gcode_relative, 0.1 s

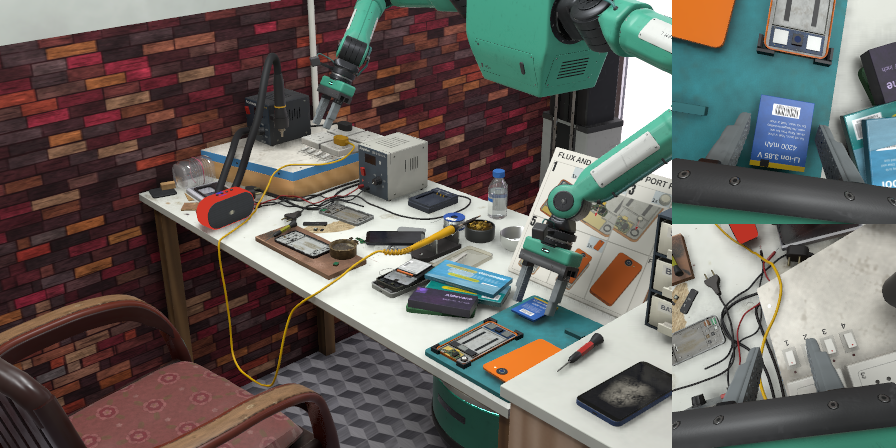R 466 -373 188, 50 4 -87, 8 -100 -1, 45. L 433 511 37, 42 9 -90, 21 -98 0, 68. Base. Camera 1414 1669 872, -39 -83 -40, -89 45 -4

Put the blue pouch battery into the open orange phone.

G4 P0
